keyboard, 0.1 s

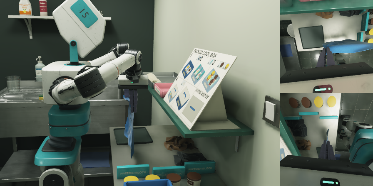R -23 364 1166, 1 97 26, -100 1 2, 2. L -69 362 1426, 7 100 0, 23 -2 -97, 6. Base. Camera 673, 0 24 97, 100 -1 0

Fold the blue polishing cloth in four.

R> x2 L> w1
